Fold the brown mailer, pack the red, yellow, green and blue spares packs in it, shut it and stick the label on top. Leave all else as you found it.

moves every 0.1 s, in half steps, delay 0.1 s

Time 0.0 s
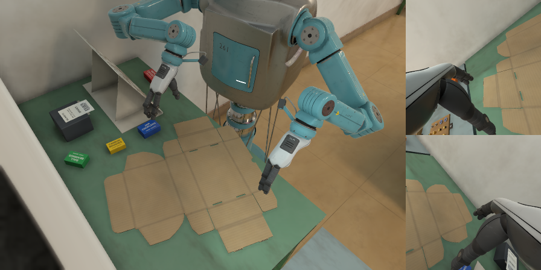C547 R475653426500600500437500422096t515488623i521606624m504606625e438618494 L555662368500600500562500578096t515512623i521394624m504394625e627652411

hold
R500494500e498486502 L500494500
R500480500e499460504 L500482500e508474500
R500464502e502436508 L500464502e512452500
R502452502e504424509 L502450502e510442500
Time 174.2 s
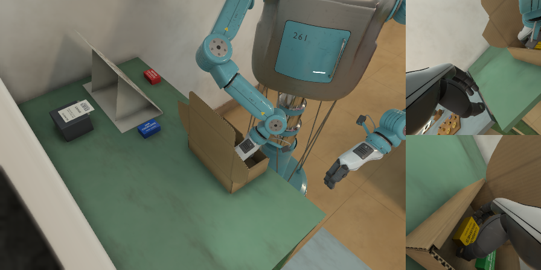C547 R534704407482595525420500441069t516504624i521588626m504588626e513617445 L600671370478596485581526552028t515474624i521432625m504431625e698621412

Rm500505500
hold
hold
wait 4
R500484500
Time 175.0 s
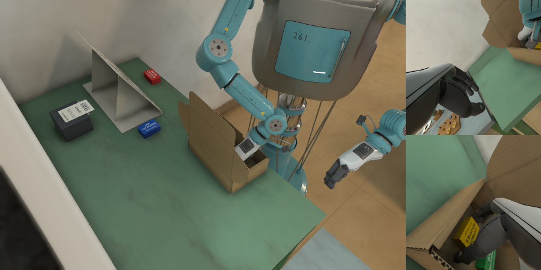C547 R534704407482595525420500441083t516498624i521595625m504595626e513617445 L600671370478596485581526552028t515474624i521432625m504431625e698621412

R500456500
R500426500t499501500
R500404500e471442493
R498402500e473438494
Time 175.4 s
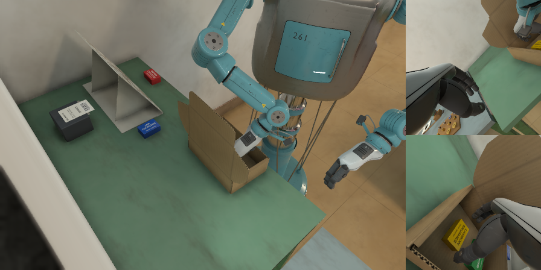C547 R534692407482595525420500441082t515498624i521595625m504595626e510613445 L599671370478596485581527552028t515474624i521432625m504431625e698621412

R500418500
R500446500
R500476500
hold
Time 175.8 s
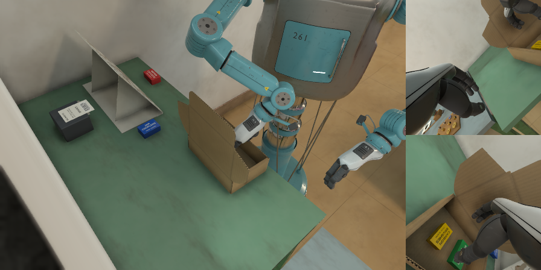C547 R534678407482595525420500441082t515498624i521595625m504595626e505603444 L600671370478596485581527552028t515474624i521432625m504431625e698621412

hold
R520490511501490496500t500503500i500497500m500498500 L504492509502498499500t501504500i500497500m500497500
R543480525502478492500i500499500m500500499 L510482519507494497500t501509500i500491500m500492500
R565470536501464486500t500508501i500495501m500498500 L514474528510492494500t500514500i500486500m500487500
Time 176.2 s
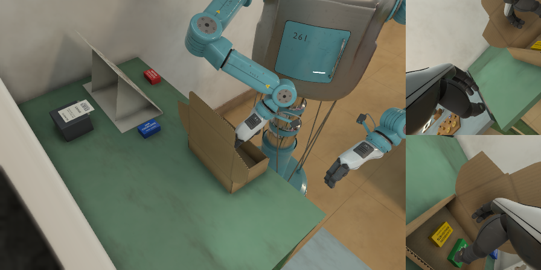C547 R537676408483595524423502437079t515500624i521594625m504594626e505602444 L600670371479597486581525553032t515476624i521430625m504430625e698620412

R575464540500456484500t500501500i500499500m501500500 L516470535512492493500t500517500i500484500m500484500
R575464538498450481500t500505500i500496500m500498500e492474500 L519466541511492488500t500518500i500483500m500483500
R570468533494446480500t500498499i500501499m500498500e489474502 L518466545511494486500t500518500i499485500m500482500
R553476519488446481500t500502500i500499500e479482511 L517468541510498484500t500514500i500484499m500482500
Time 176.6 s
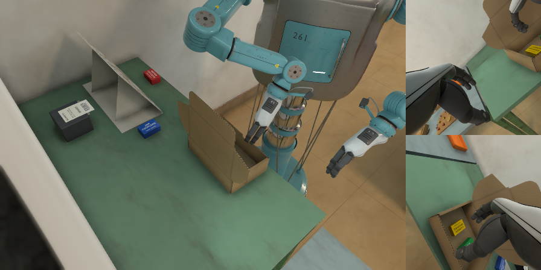C547 R552669416487598518448509415072t515505625i521590626m504593625e504598444 L604664379486599493579516560072t515497625i522409626m504410626e701617412

R534486506484448482500t500497500i500501500e466484521 L514474536508502485500t500511499i500489499
R511496488479454485500e456490531 L512480529505506487500t500506499
R493504476477460486500t500498500 L507486522505506489500i500498500
R480510471478470491500 L504492511
